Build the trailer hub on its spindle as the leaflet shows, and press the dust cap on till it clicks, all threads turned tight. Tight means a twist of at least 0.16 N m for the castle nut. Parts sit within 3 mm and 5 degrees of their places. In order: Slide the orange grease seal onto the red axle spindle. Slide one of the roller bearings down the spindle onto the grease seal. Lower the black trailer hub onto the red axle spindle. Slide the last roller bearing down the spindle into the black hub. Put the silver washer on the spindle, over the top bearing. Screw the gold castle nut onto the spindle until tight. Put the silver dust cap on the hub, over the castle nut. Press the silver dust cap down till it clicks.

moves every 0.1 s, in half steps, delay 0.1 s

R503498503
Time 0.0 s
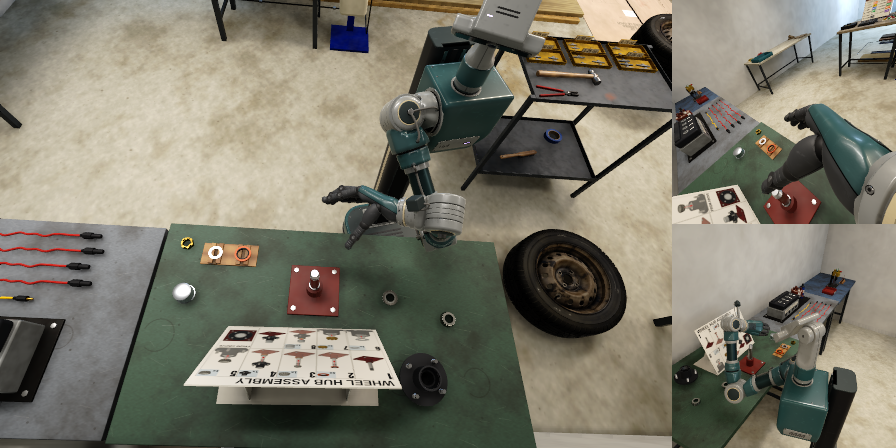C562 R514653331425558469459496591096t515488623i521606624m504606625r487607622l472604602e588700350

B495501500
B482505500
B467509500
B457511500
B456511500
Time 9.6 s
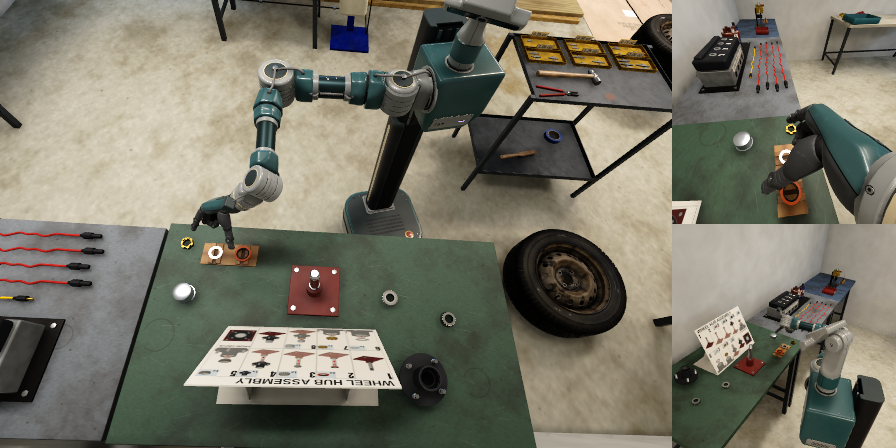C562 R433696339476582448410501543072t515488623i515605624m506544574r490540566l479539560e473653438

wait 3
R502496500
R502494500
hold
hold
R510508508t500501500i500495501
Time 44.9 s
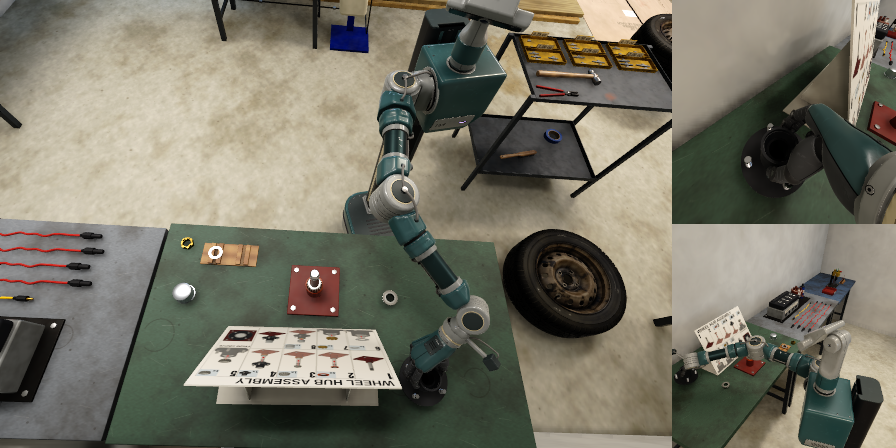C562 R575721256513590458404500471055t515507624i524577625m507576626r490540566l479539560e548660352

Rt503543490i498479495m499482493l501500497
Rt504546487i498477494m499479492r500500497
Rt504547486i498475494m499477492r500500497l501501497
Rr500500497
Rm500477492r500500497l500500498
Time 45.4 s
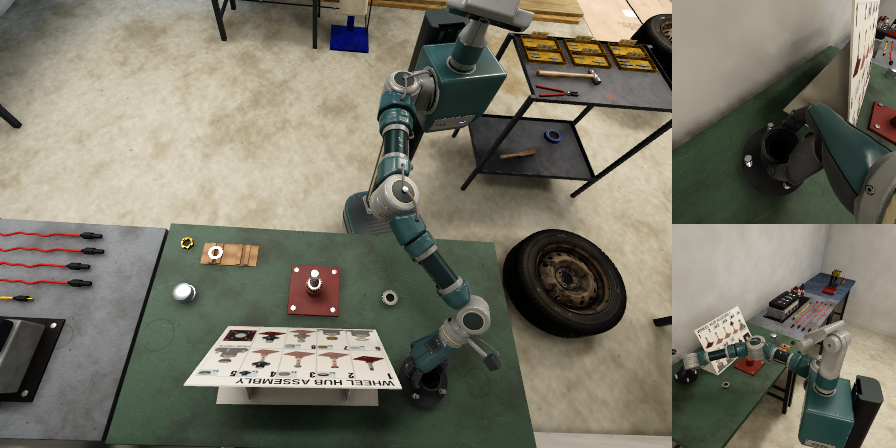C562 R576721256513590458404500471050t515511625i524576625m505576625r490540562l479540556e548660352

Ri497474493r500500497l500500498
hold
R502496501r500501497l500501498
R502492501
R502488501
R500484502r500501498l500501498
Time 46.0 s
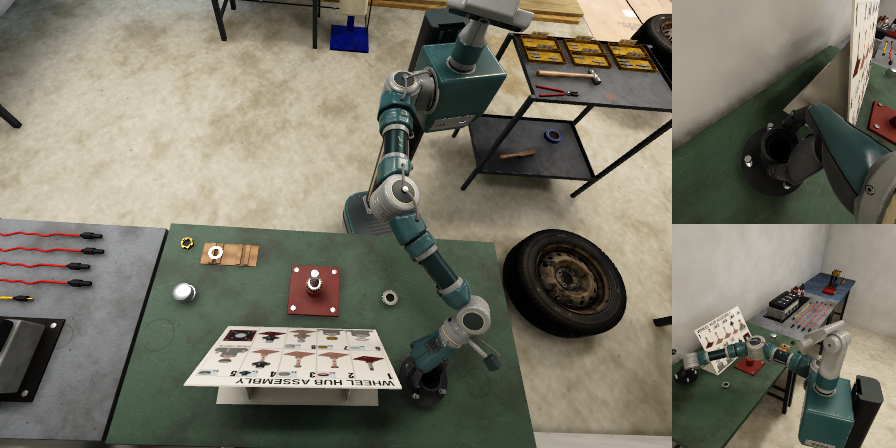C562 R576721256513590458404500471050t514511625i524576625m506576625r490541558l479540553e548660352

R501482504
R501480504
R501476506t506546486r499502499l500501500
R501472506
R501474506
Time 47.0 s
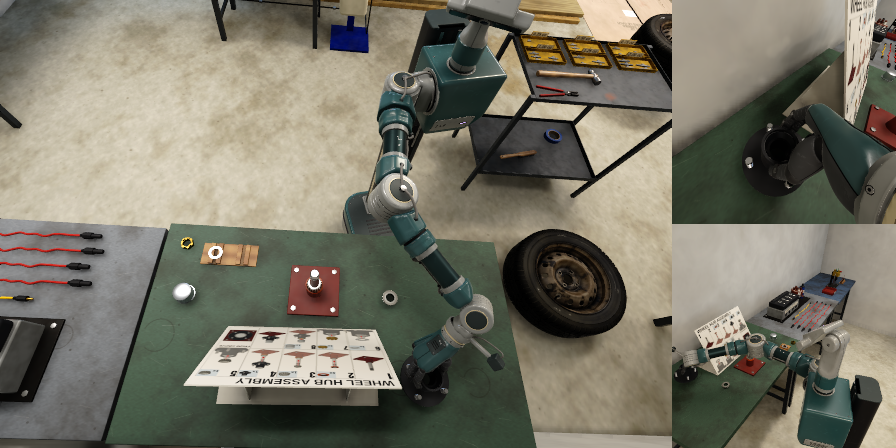C562 R575718256513590458404500471050t512510625i524576625m506576625r490543556l478542551e546658353

hold
R501482506
R501472506
R501460512
R499450523
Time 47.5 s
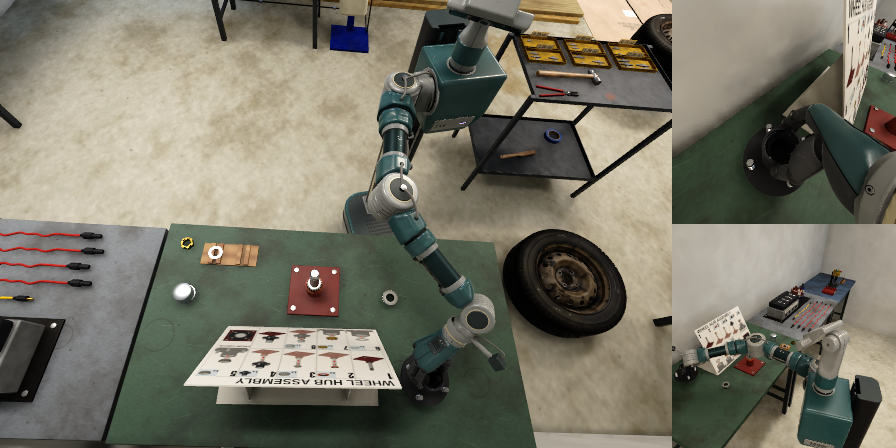C562 R576715256513590458404500471050t510511624i525575626m507576625r490543556l478542551e546657353

R495442538
R492440555t511547486i496476493
R486438571
R480436583
R472436589500502500500
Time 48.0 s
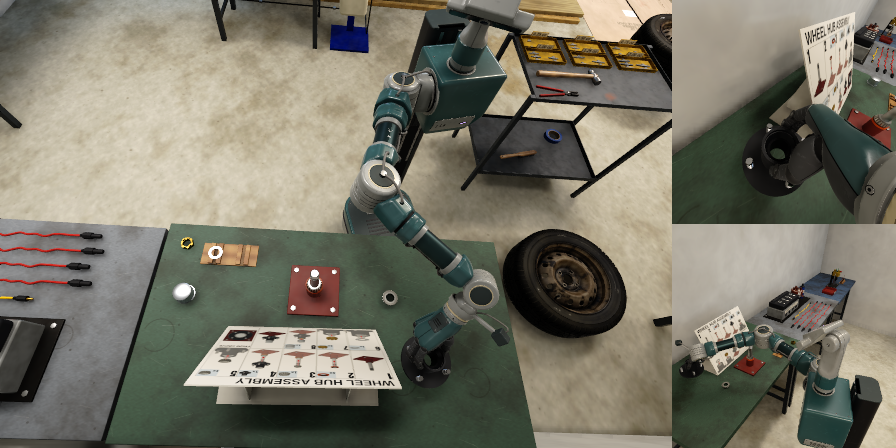C562 R572702270512590457404500471050t512510625i523576626m506576625r490543556l478542551e530648357

R468438590
R459440588
R454442585
R447444582502502500500
R441444580
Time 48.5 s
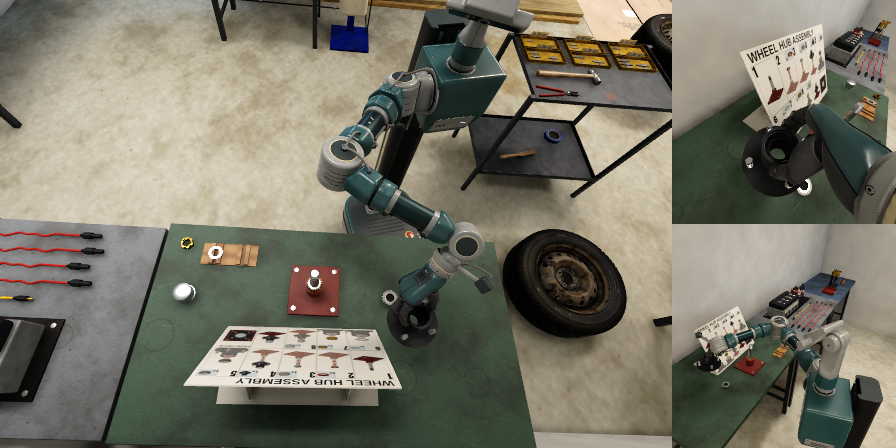C562 R560689292512590457404500472050t512510625i523576626m506576625r490543556l478542551e510643368

R435444573e431488557
R430446568500502498500e431494564
R424450563e430502570
R419452556e435508573
R413454549e441516573
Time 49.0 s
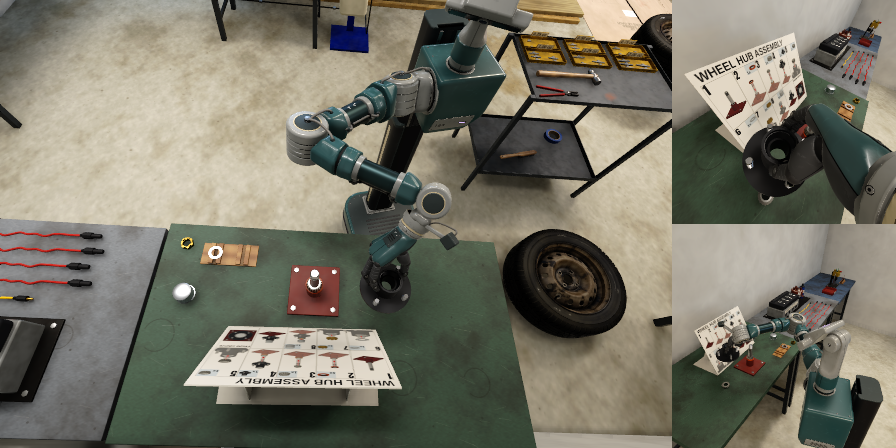C562 R540678309512590457404500474050t512510625i523576626m506576625r490543556l478542551e492642385

R410456544e448520574
R408460536e452522575
R406464528500502500500e459524571
R408470520e468526563
R414476512e475524553
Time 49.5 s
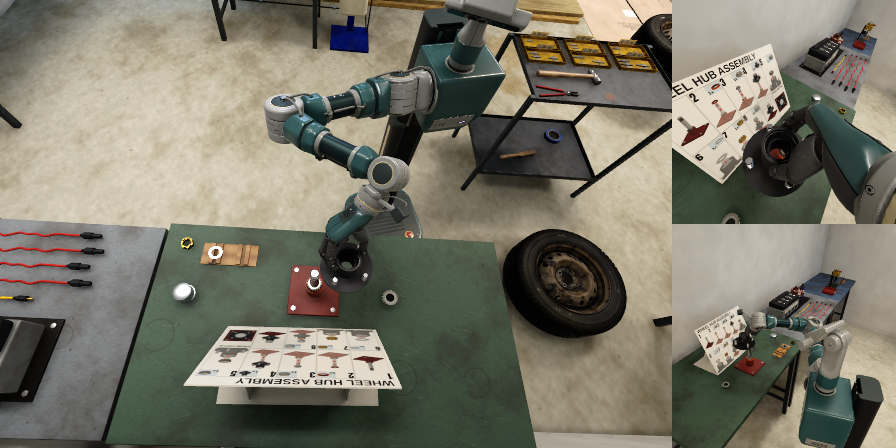C562 R515671316512590458403501474050t512510625i523576626m506576625r490543556l478542551e480648404

R426486507
R441496504t507547485
R462504503
R482508502
R497506503
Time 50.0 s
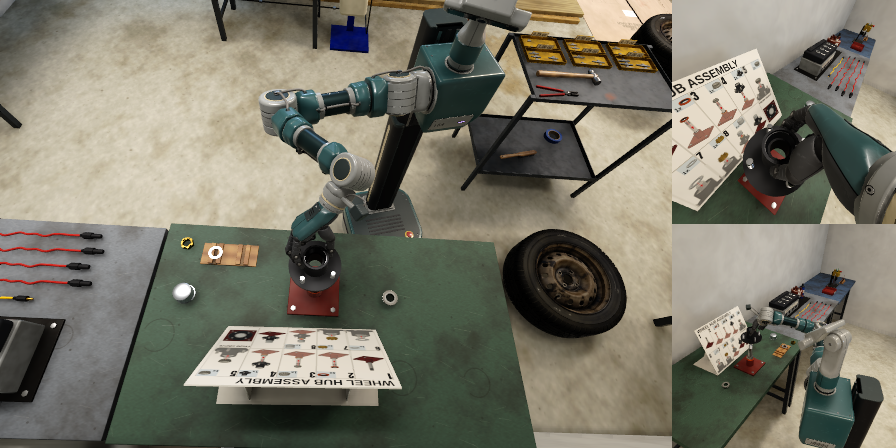C562 R500673316512590458403501474050t510511624i523576626m506576625r490543556l478542551e477653412

R501498506
hold
hold
hold
hold
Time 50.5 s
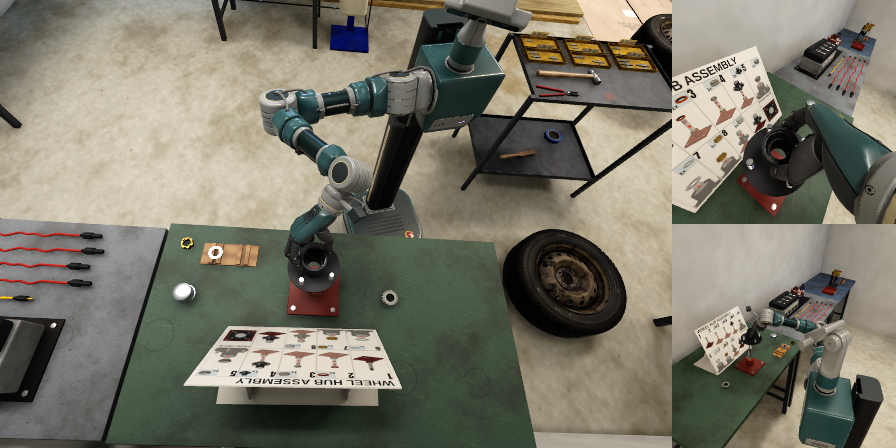C562 R500674316512590458403501475050t510511624i523576626m506576625r490543556l478542551e476653412

R501490504500500498500
R502492501499500496500
R501498504t510547485
R501504506
R501510506
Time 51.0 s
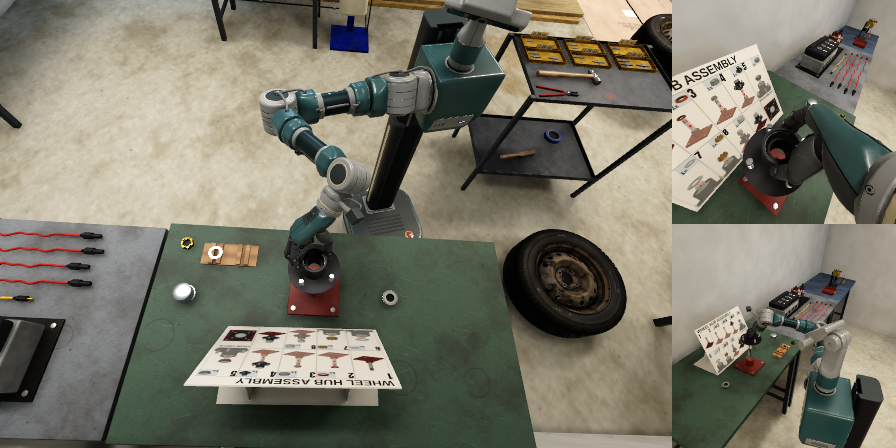C562 R500676316513590458403502475050t511511624i523576626m506576625r490543556l478542551e476653413

R503510505
R503512505
R503512505
R501518506
R501526504
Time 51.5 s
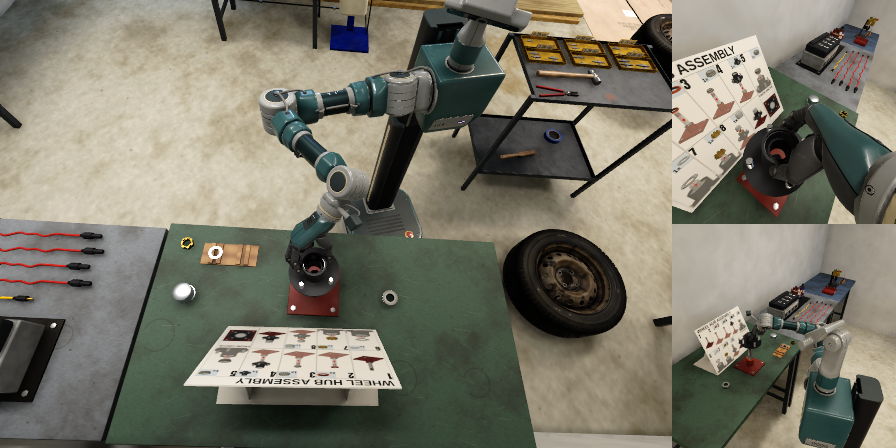C562 R500683316513590457403502474050t512511624i523576626m506576625r490543556l478542551e476654414

R501536506
R501542506
R501542506
R501542506
R503542505
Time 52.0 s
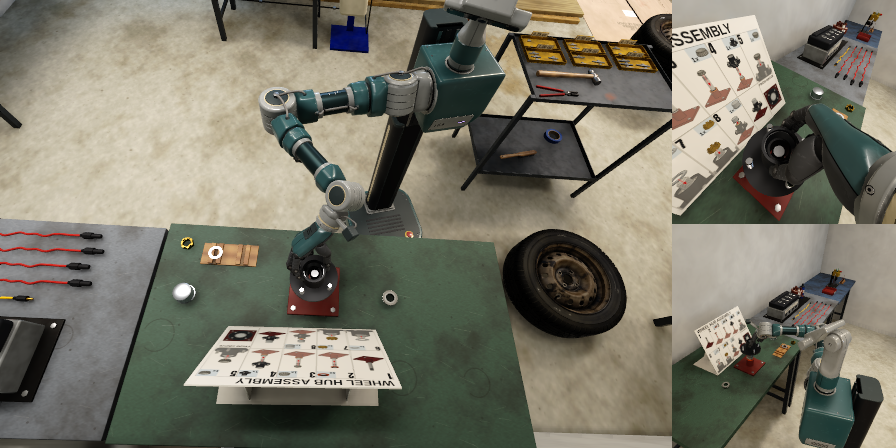C562 R500697316513590458403502474050t512511624i523576626m506576625r490543556l478542551e476656416

R503540503
R501530504t507547485
R501518506
R500506508500502500500
R499500506
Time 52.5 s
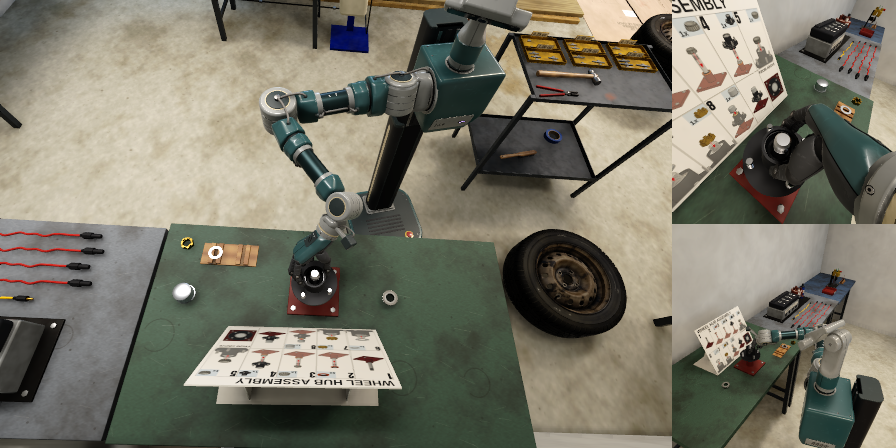C562 R501706316513589457403502475050t512510624i523576626m506576625r490543556l478542551e476656415

hold
hold
R500506502t503525497i499488498m500488497
Rt499500500i499500500m500500501
R500504502t500499500i500501500m500501500
R500502502t500499500i500502500m500502500
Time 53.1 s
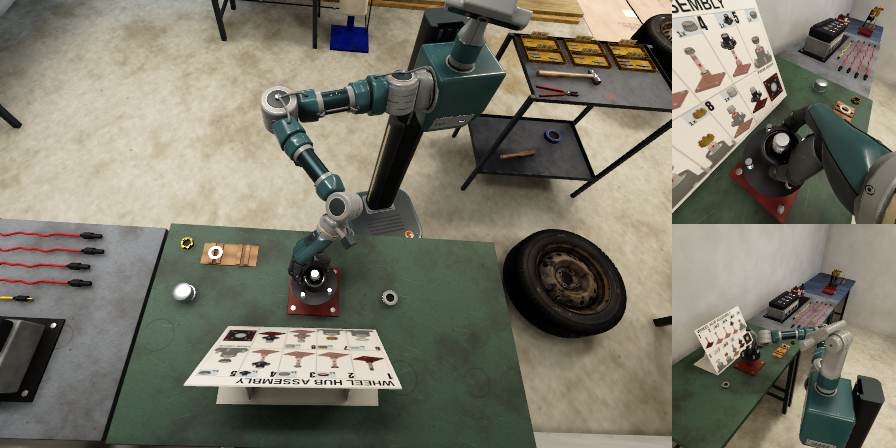C562 R500706316513589457403502475054t511507624i523576626m506577626r490543556l478542551e476656415

Rt500500499i500503500m500502500
R503498503t500499500i500503500m500503500
R503496503t502496500i500508500m500508500r500498504l501498502
R503492503t503493500i500512500m500513500r500499503l500499503
R503482503t503491500i500515500m500516500r500498507l501498505
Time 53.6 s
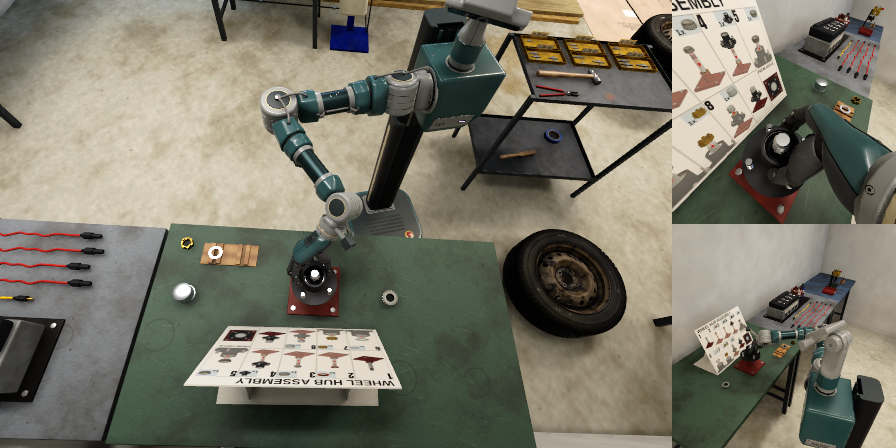C562 R500706316513589457403502475067t513503624i523585626m507585626r490542558l478541553e476656415

R502468501t502495500m500510500r500500504l500499503
R506444499r500499503
R515426494r500500502l500500502
R545438481498502500500r500500502
R575466468496502501500r500500502
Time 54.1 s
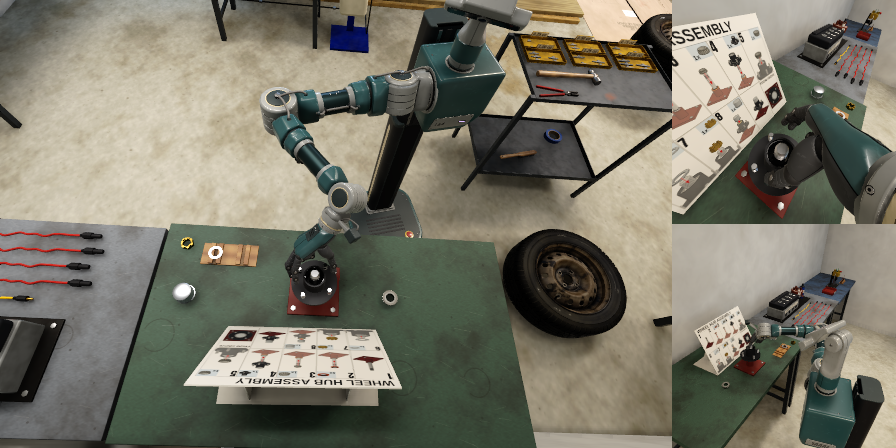C562 R504692314513589457403502476082t515498624i523595626m507595626r490541563l478540557e477654411

R595500467494502499500r500500502l501500502
R602524478494504499500e534476428
R601542493494504499500e539478429
R599546501494504499500r500499501e540488433
R595556513494504499500e544502434
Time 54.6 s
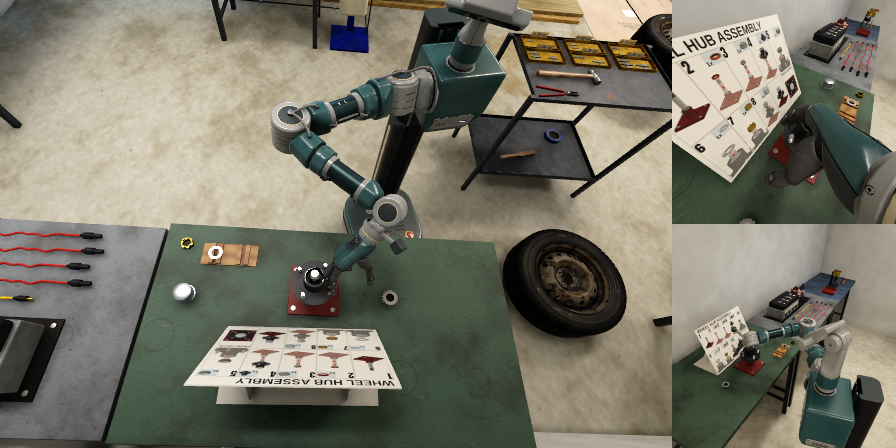C562 R530699308512587451402501479082t515498624i523595626m507595626r490541565l479540559e487649391

R593560519494504501500e545506436
R587562529494502501500e546512442
R582564536496502499500e549520445
R569564539496502499500e546522452
R554560537496502499500e540524462
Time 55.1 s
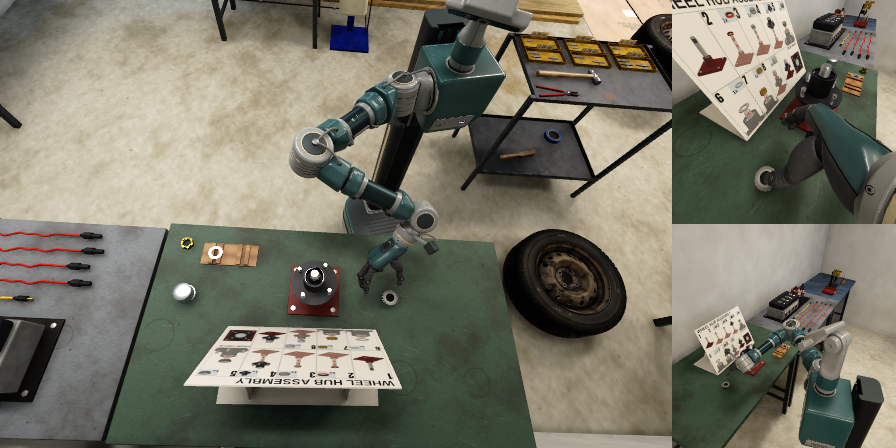C562 R552716315510584447402500481082t515498624i523595626m507595626r490540566l479540559e500653375

R535552527
R518540514
R506520507
hold
hold
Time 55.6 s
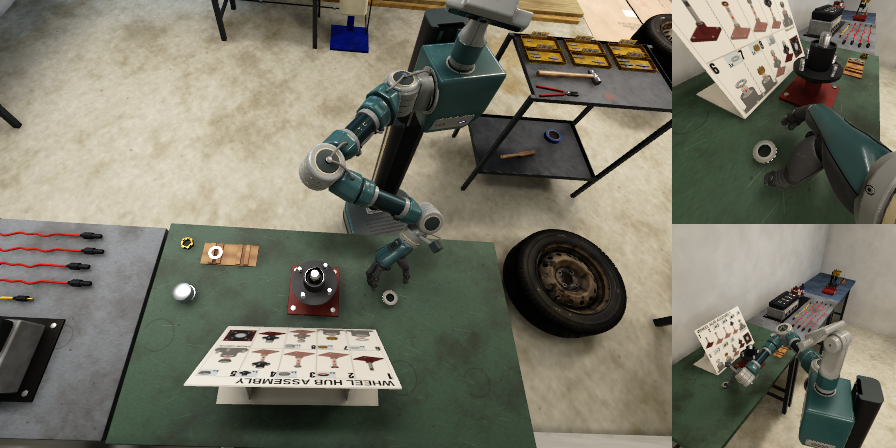C562 R557725319510583446402500482082t515498624i523595626m507595626r490540566l479540559e504657371

hold
Rt500501500
Rt500499500i499501500m499494499
Rt500496500i496505499m498476492
Rt500492500i494508499m499455472
Rt500491499i493509498m500457456
Rm503475460
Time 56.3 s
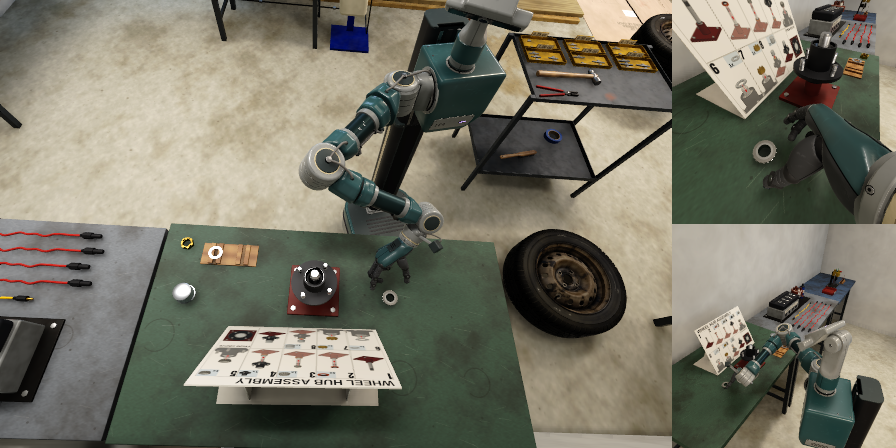C562 R557725319510583446402500482072t515491624i518603625m504552600r490540566l479540559e504657371

Rm502492476
Rm500498491
Rm500499496
hold
hold
hold
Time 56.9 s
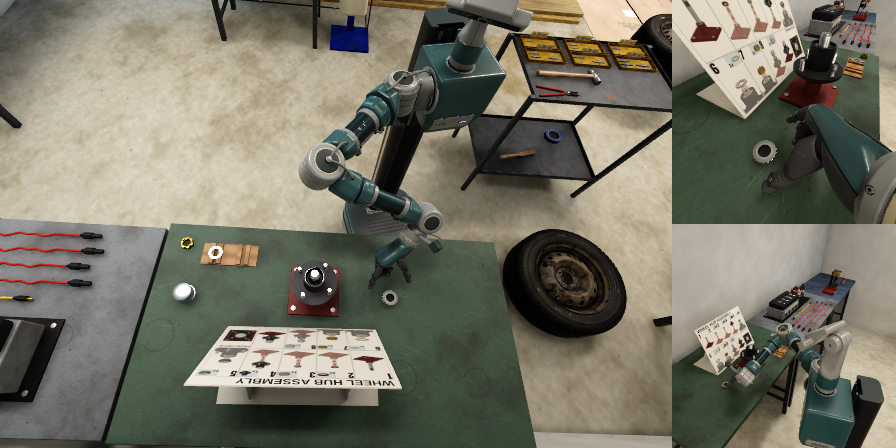C562 R557725319510583446402500482072t515488623i515606624m506544575r490540566l479540559e504657371

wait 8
R502500500i500498501
R504510489t500504501i500489502
R505520478498502500500
R506530472t500504501
R508534471t500507501i500496500
R504532481i500496500
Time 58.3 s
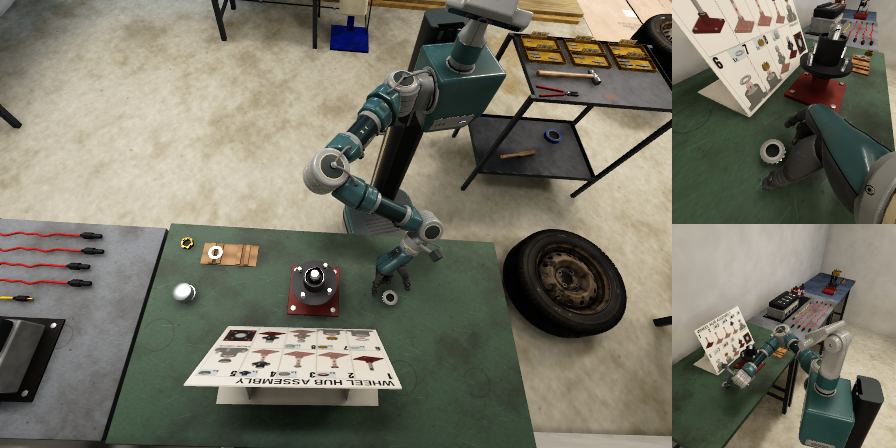C562 R558731313510583445402500483061t515493624i515594626m506544575r490540566l479540559e508659368

R502526491t500505500i500496500
R501514498t500503500i500496500
Rt500503500i500496500
Rt500504500i500496500
Ri500496500
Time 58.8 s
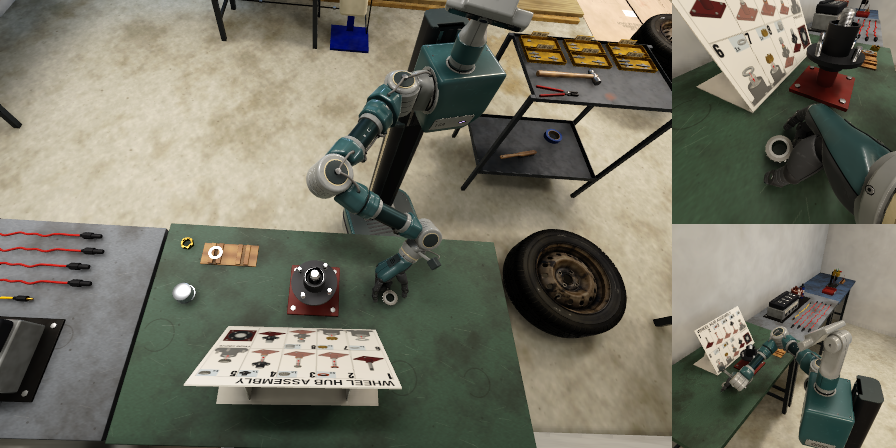C562 R558735311510583445402500482050t515500625i515588626m506544575r490540566l479540559e509661368

Rt500503500i500496500
Rt500503500i500496500
Rt500503500i500496500
Rt500503500i500496500
Rt500503500i500496500
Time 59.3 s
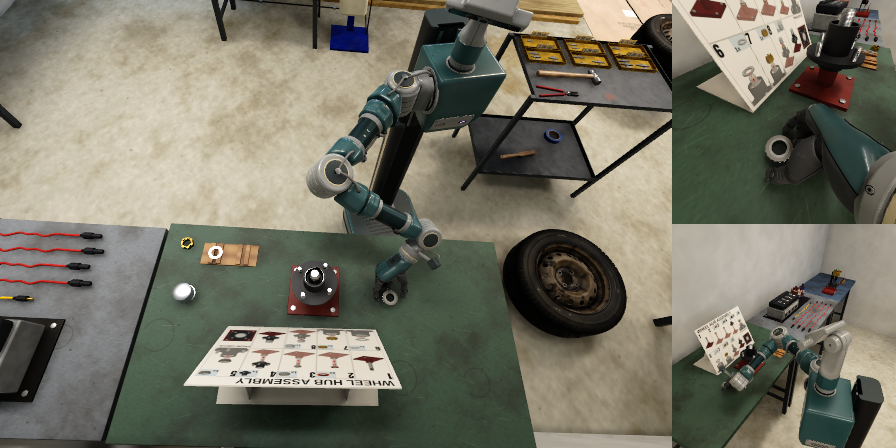C562 R558735311510583445402500482043t515505625i516582626m506544575r490540566l479540559e509661368

Rt500503500i500495500
Rt500503500i500495500
Rt500503500i500495500
Rt500504500i500495500
Ri499494500
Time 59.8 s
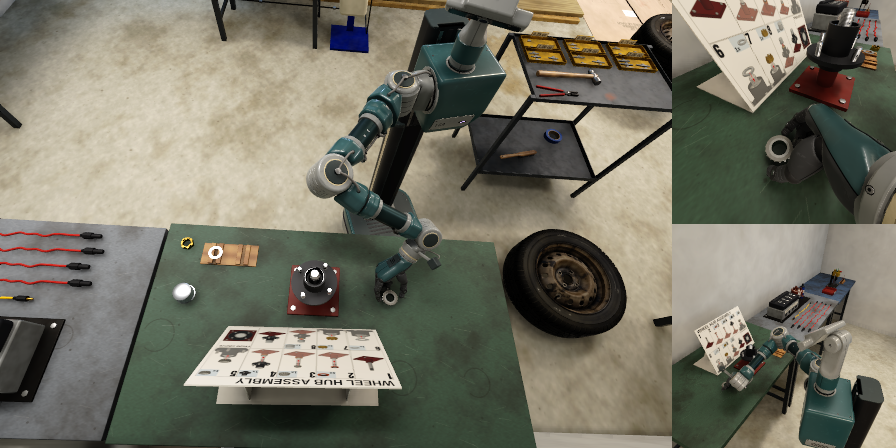C562 R558735311510583445402500482035t515509625i516575626m506544574r490540566l479540559e509661368

Rt500504500i499494500
Rt500504500i500494500
Rt500505500i500498500
Rt500504500i501494499
Rt500509499i501489497m500500497r500500498l500500499
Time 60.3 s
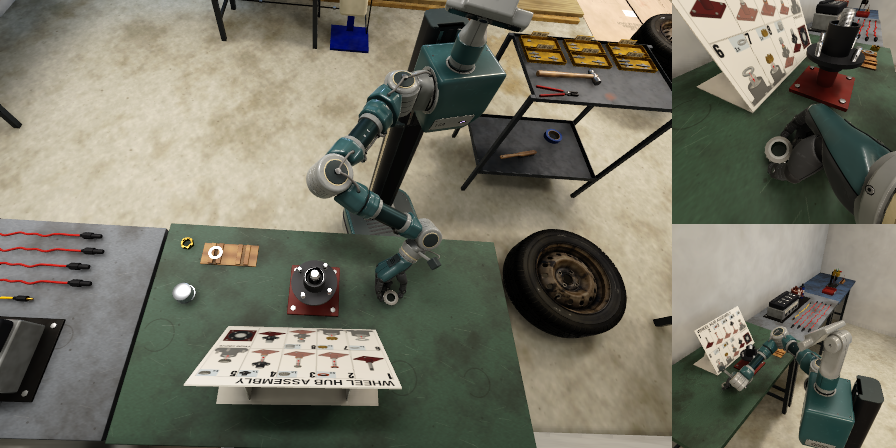C562 R558735311510583445402500482030t515512625i515571626m506544574r490540566l479540559e509661368

Rt501514498i502484495r500500497l500500497
Rt501515498i502485496m500500497l501500497
Rt502517498i502485497m500500497r500500497
R500496502m500500497r500500497l501501498
R500480502m500500497l500500498
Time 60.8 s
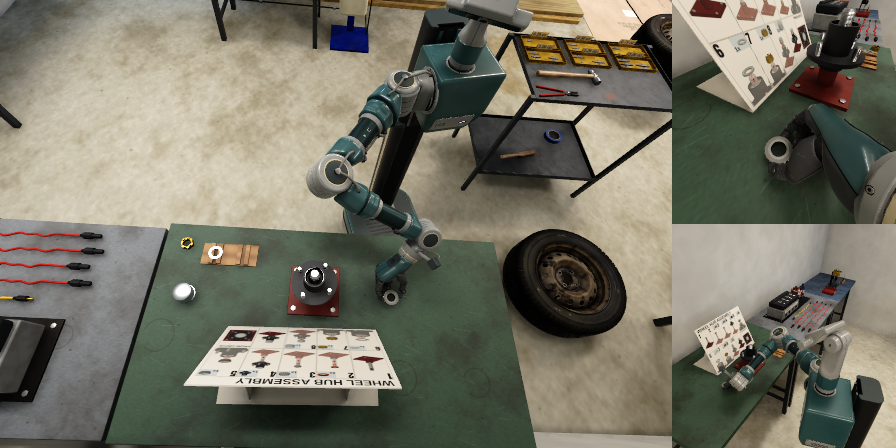C562 R558735311510583445402500482028t515513624i515569626m506544570r490540562l479540556e509661368

R497462503i502485496m500500497r500500497l500500498
R485440506m500500497l500500498
R468422505m500500497r500501497l500501498
R452414507
R442412507m500500497r500501498l500501498
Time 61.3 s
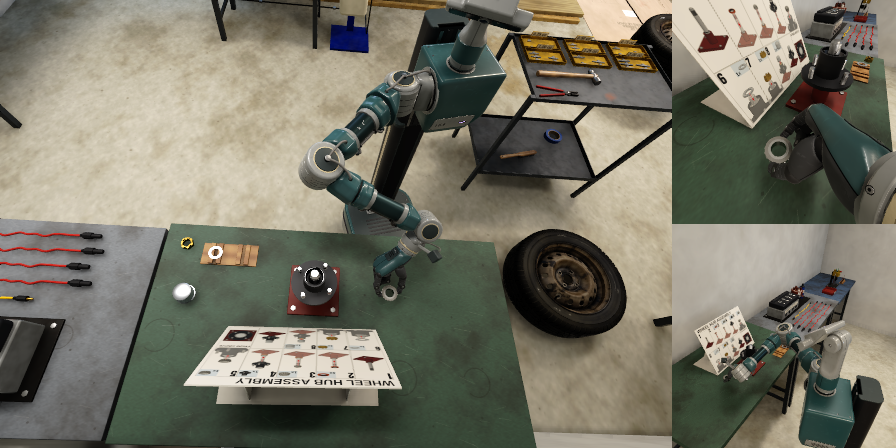C562 R552718312510583445402500482028t515513624i515568626m507544565r490541558l478541553e500654374

R434414509
R430418508
R424424510m500501499r500501499l500501499
R420428511
R416432509
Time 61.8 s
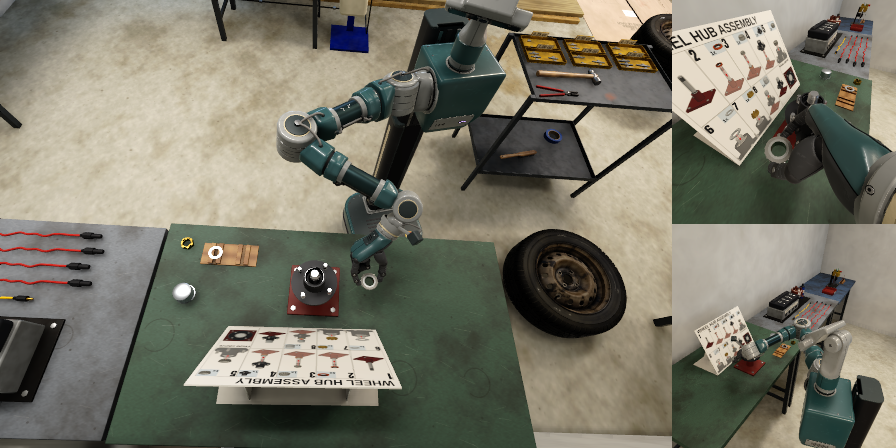C562 R531697314510583445402500482029t515513624i515568626m507545563r490541557l478542551e485650393

R414438510r499501499
R408448511
R404458510
R408478509498502500500
R420498511
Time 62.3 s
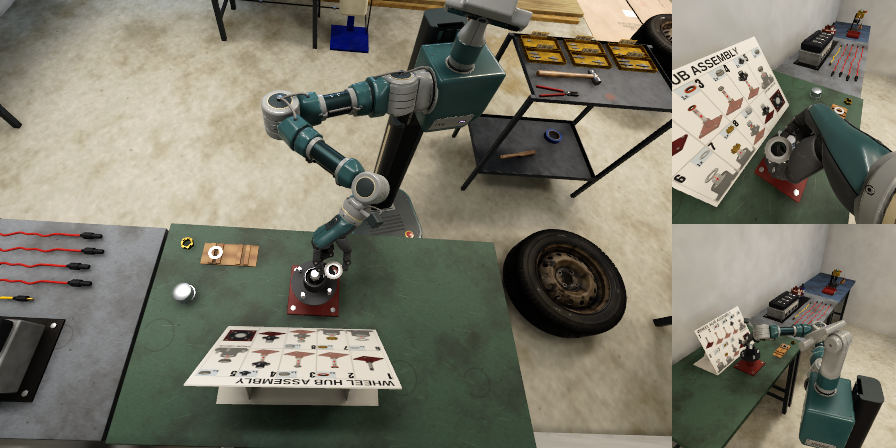C562 R507685316510583445401500483029t515513624i515568626m507545563r490542556l478542551e477654412

R448516508
R479526505
R496518501
R500506502
hold
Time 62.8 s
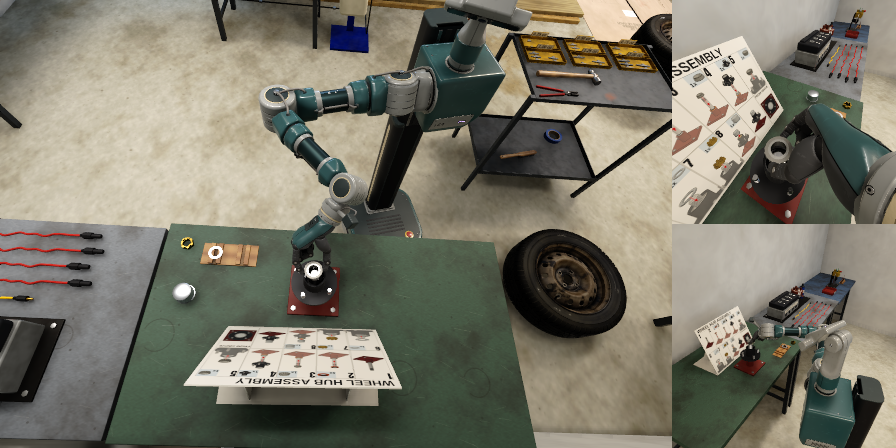C562 R499690316509583445401500483029t515513624i515568626m507545563r490542556l478542551e475656418

hold
hold
R505498503
R509500502
R507506503
R503512503
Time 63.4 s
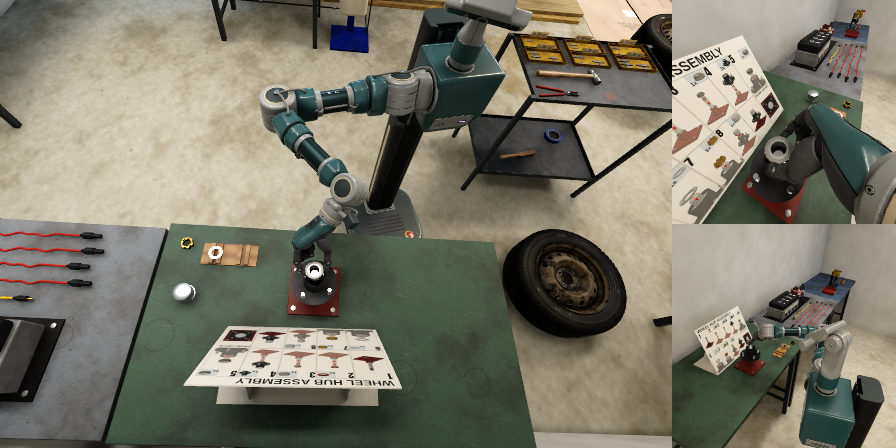C562 R500690316509583445401500483029t515513624i515568626m507545563r490542556l478542551e475656417

R501514504
R503516503
R503520503
R502520501
R500520502
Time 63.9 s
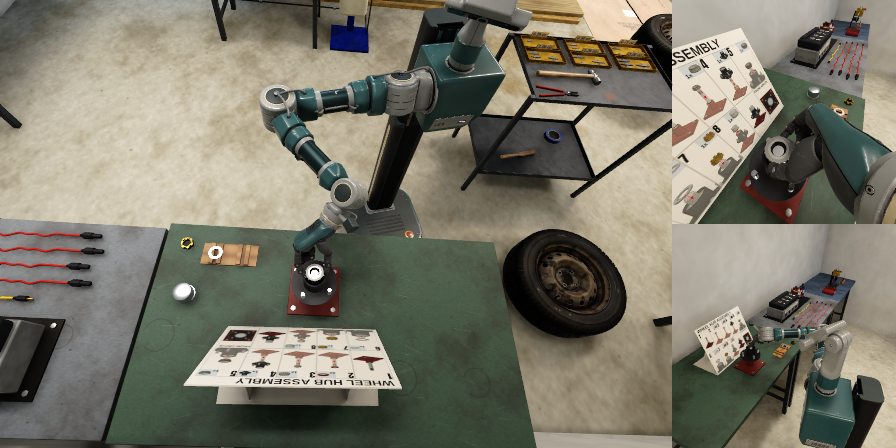C562 R500696316509583445401500483029t515513624i515568626m507545563r490542556l478542551e475656417

R500518502
R501510504
hold
hold
hold
Rt501508499i501492498
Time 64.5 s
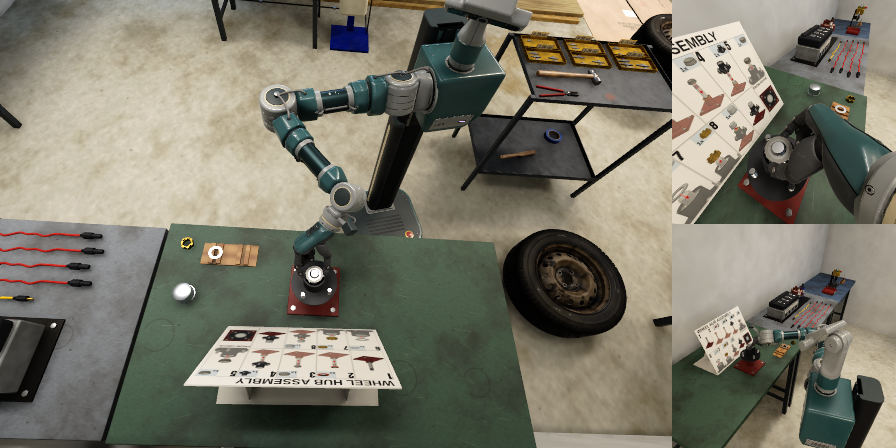C562 R500698316509583445401500483030t515512624i515569626m507545563r490542556l478542551e475656417

R502496501t501500500i500499500
Rt500499500i500501500
R502494501t500499500i500502500
Rt500498500i500502500
Rt500497500i500502500
R501496504t500492500i500511500m500499504r500500503l500498503
Rt500495500i500512500m500499506r500499503l500499503
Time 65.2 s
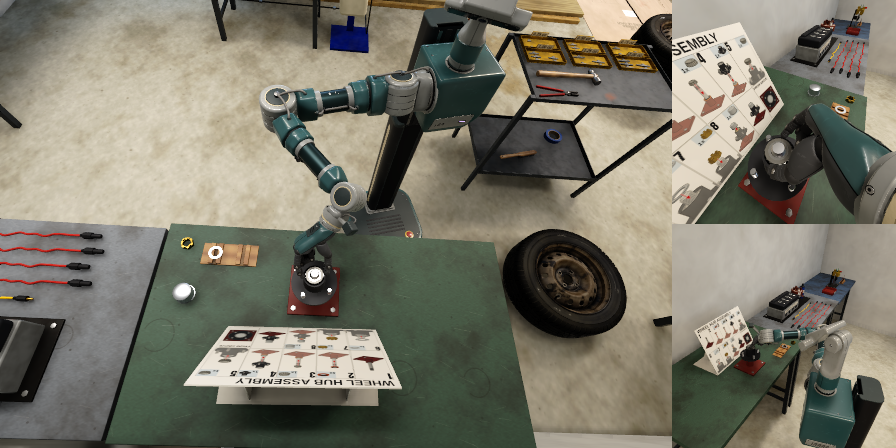C562 R500698316509583445401500483035t515509624i515572626m507545563r490542556l478542551e475656417

Rt500499500m500500507r500498507l500499503
R502498501t500504500m500500506r500500504l501499505
R502496501i500499500m500500506r500499507l501498506
R502482501i500500499
R501466504t500506500i500494499m500500501r500499502l501500502
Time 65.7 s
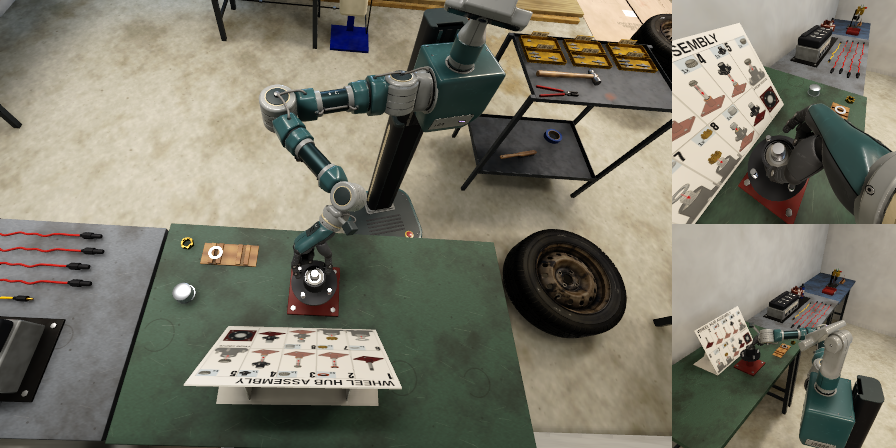C562 R500697316509583445401500483040t515508624i515583626m507544573r490541564l478539558e475656417

R492454508500502500500t500501500i500500499m500500501r500500501l501500501
R477454516500504500500t500506500i500494500m499500500r500500499l501500500
R451472528498506500500t500501500i500502501m500500501r500500501
R428494542498510500500
R415512549500512500500t500499500e494536569
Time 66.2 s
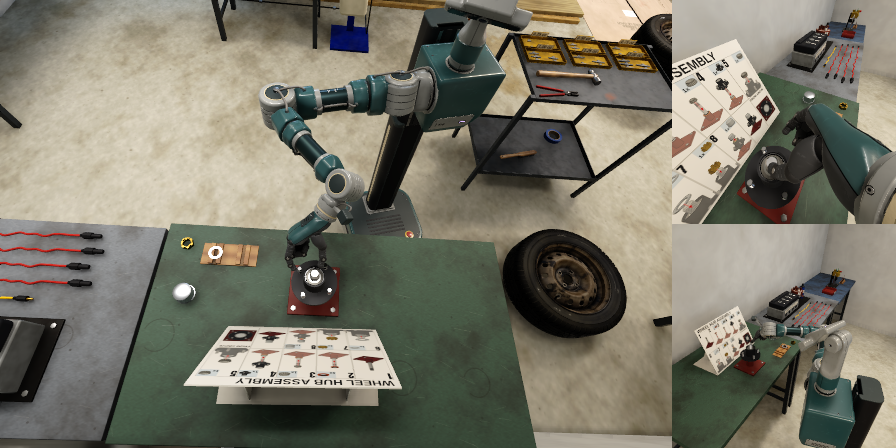C562 R492688320507583444401500487034t515513624i515579626m506544574r490540566l479539559e474658426

R414520547498514500500e497540566
R416528544498516500500e500534562
R416532546499516502500
R416534546499516502500
R416536546498516500500
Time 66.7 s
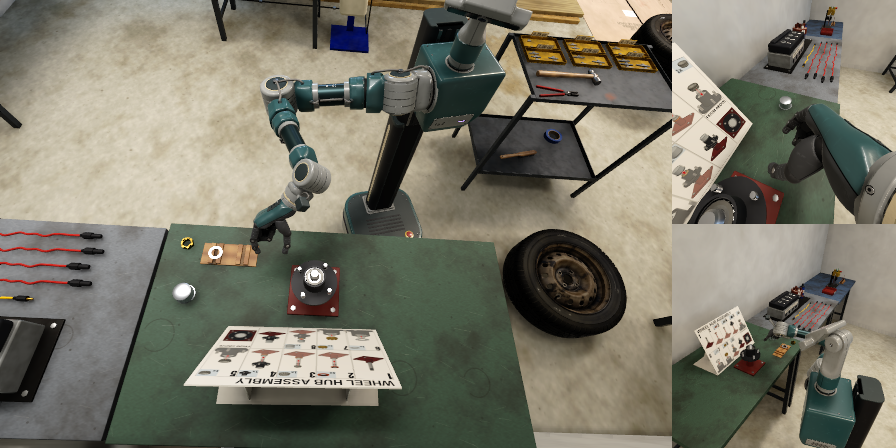C562 R468695332499582443400499500036t515512624i515581626m507544574r490540566l479539559e474666442

R418538546500516500500e506516544
R418540546500518500500e507516537
R420542543498518500500e506510536
R421544541498516500500e506510527
R421548541498514500500
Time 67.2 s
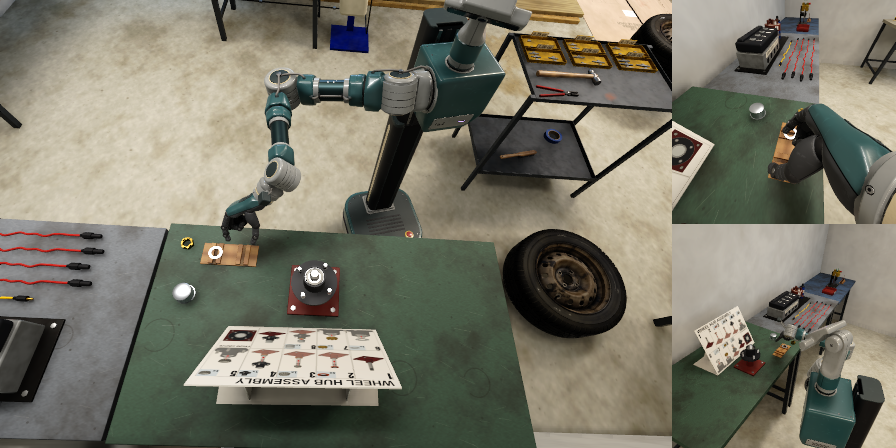C562 R445706344491581443401500515036t515512624i515581626m507544574r490540566l479539559e475669452

R425550540498514500500
R436552535498512500500
R451552528500508500500e503510503
R471544517500506502500
R489532507
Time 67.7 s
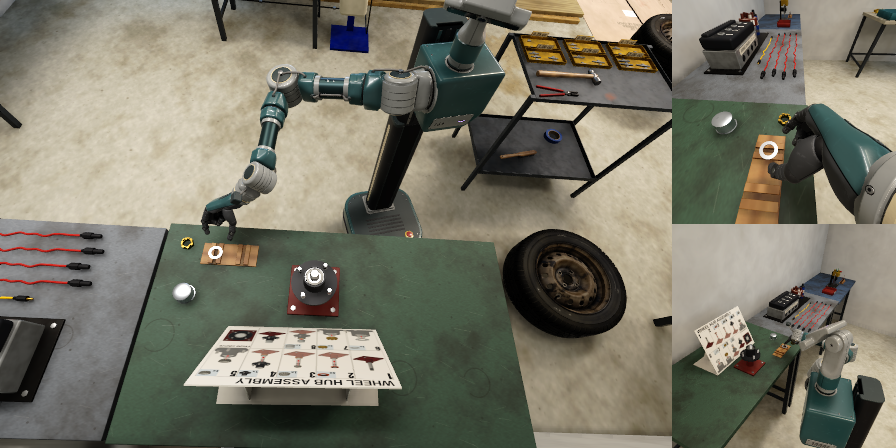C562 R427720352485581443403500525036t515512624i515581626m507544574r490540566l479539559e477671456

R500518500
hold
hold
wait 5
R504500499
hold
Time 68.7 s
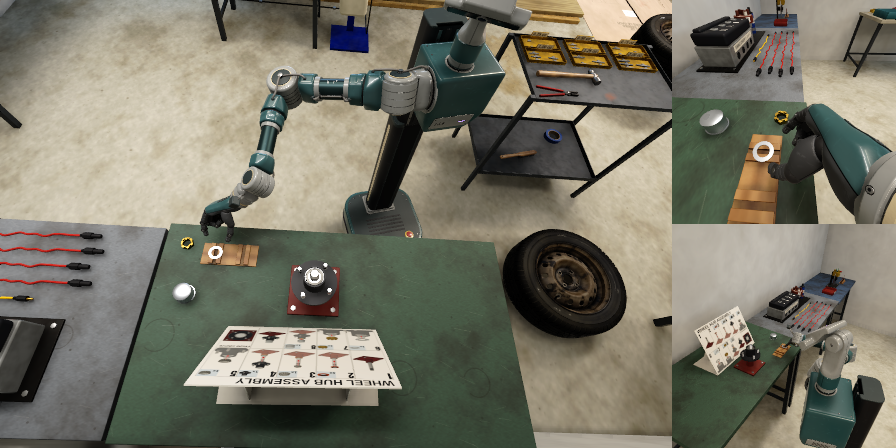C562 R427723353484581443403499526036t515512624i515581626m507544574r490540566l479539559e476671455

R502498500
hold
R501500498t500503500i500497500
R499510486t500505500i500496500r500500499
R494520473500500498500t500502500i500498500
R492530465t500505499i500495499
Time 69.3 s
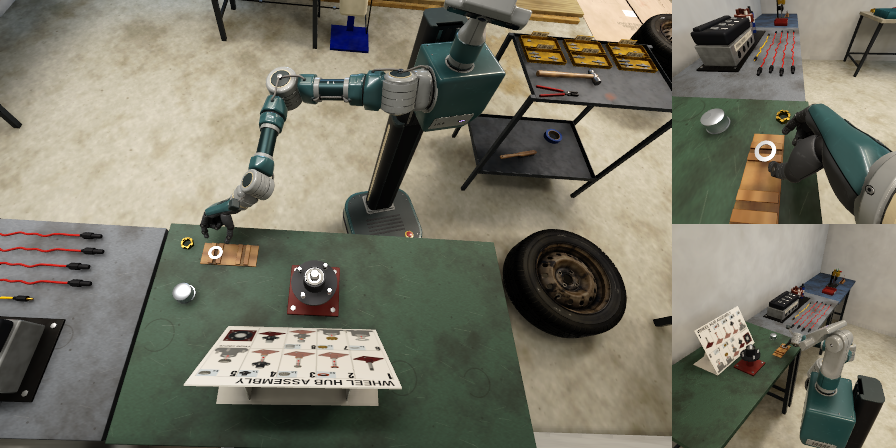C562 R426725350485581443403500526031t515515624i515578626m507544574r490540566l479539559e475670451

R492534467t500499500i500500499e489478445
R495532477t500499500e491470451
R497526488i500503500e493470461
R499514496e496482476
R502504500
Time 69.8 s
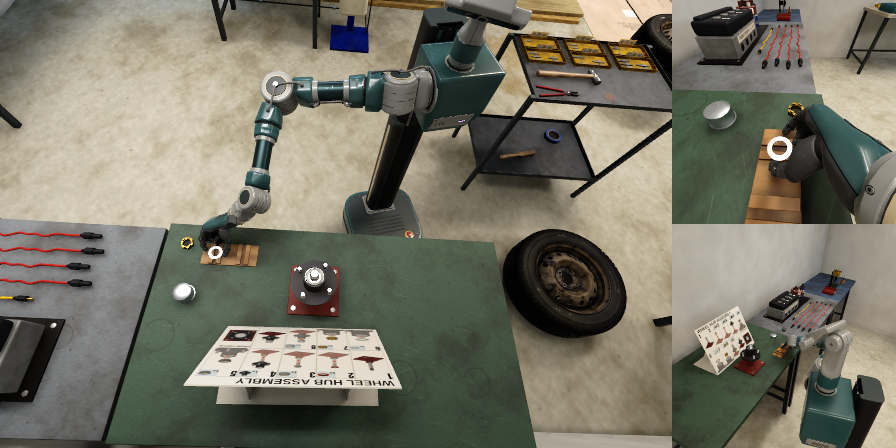C562 R424733344485581443403500526031t515515624i515579625m507544574r490540566l479539559e474664441

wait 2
Rt500503500i500497500
R502498501t500505500i500495500
Re498490492
Rt500505500i500495500
R502498501t500504500i500496500
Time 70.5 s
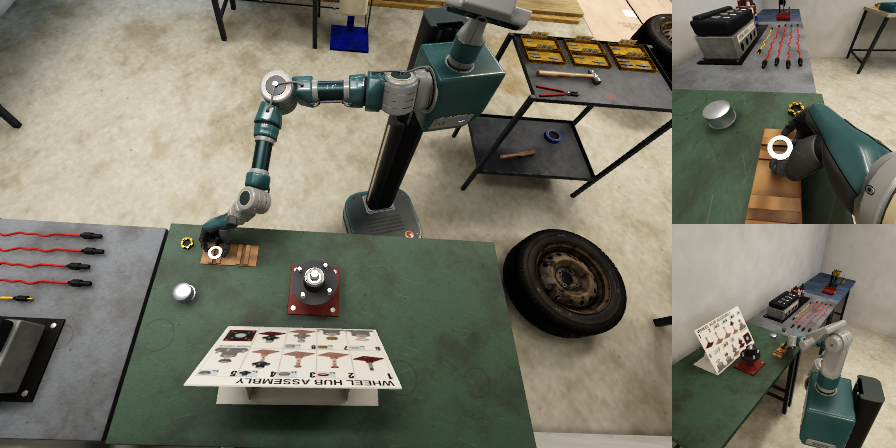C562 R424733344485581443403500526025t515519624i515574625m507544574r490540566l479539559e473663441

Rt500499500i500496500
Rt500501500i500499500
Rt500506499i500495499m500500499
Rt501512498i501492498m500500497r500500497l500500498
Rt501513498i501490498
Rt501513498i501490498m500500497r500500497l501500497
Rm500500497r500500497
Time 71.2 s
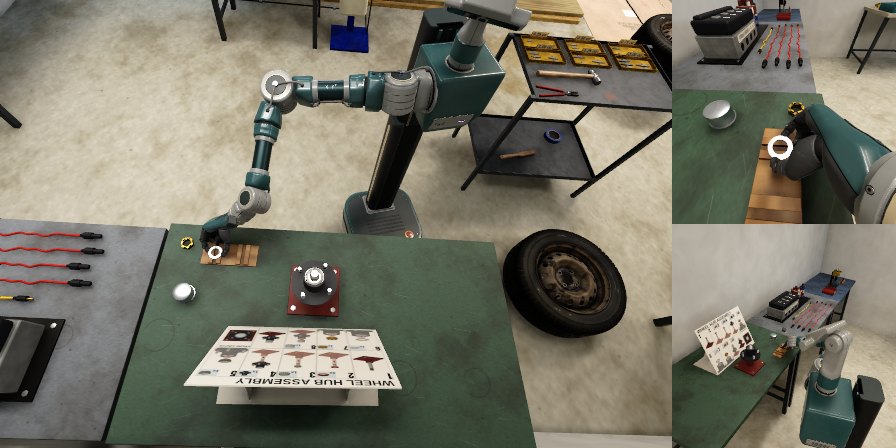C562 R424733344485581443403500526022t515521624i515571625m507544571r490540563l479539557e473663441

Ri501490498m500500497l501501498
Rm500500497r500500497l500500498
hold
Rm500500497r500501497l500500498
hold
hold
Rm500500497r500501498l500501498
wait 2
